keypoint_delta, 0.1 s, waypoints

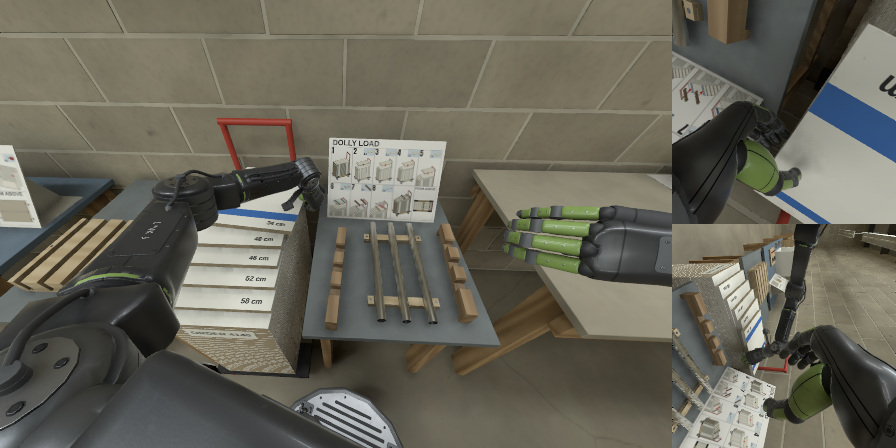R 281 249 200, -19 63 75, -98 -18 -11, 57, tips 15 11 124, 21 83 125, 3 82 126, -12 82 122, -28 84 110. L -126 529 635, -55 53 65, -66 -75 5, 40, tips 15 -19 124, 21 -74 125, 4 -75 125, -12 -76 122, -28 -77 109. Base. Head 21 46. Camera 634, 0 72 70, 100 0 0

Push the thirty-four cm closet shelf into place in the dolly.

R499499499498500500507503501t500500500m500500500r500500500l500499500 L498487496505519497523513499t500500500i500500500m500499501r500500500l500500500 B500499500 E498499
